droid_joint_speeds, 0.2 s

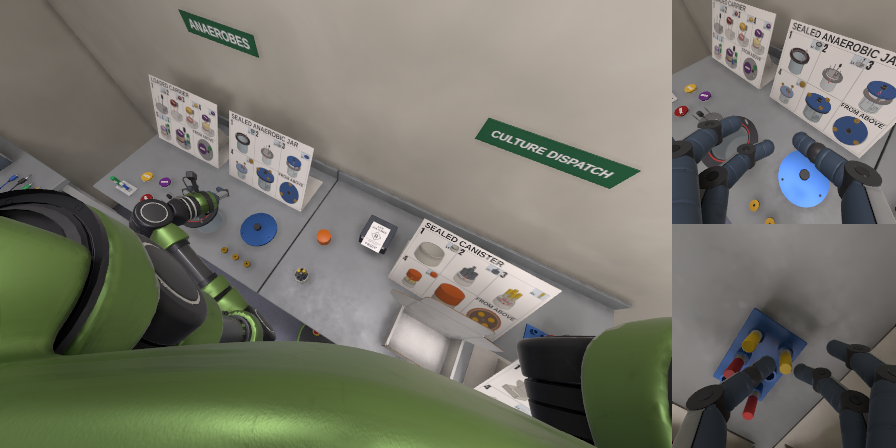R joints 84 31 40 39 -84 68, 208 -732 874, 0 0 -100, -94 -34 0, 33, tips 0 -17 145, 12 49 146, -12 17 147. L joints 53 -7 124 57 -97 51, 454 471 1149, 72 30 -62, 30 -95 -10, 33, tips 0 17 145, 12 -49 146, -12 -16 147. Torso joints 803. Base. Camera 93 10 1789, 44 8 -89, 18 -98 0

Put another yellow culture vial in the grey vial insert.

[0.00, 0.00, 0.00, 0.00, 0.00, 0.00, 0.80, 0.000, 0.025, -0.005, 0.000, 0.000, 0.000, 0.000, -0.026, -0.010, 0.00, 0.00, 0.00, 0.00, 0.00, 0.00, 0.74, 0.000, 0.000, 0.000, 0.000, 0.000, 0.000, 0.000, 0.000, 0.000, 0.000, 0.000, 0.000, 0.00]
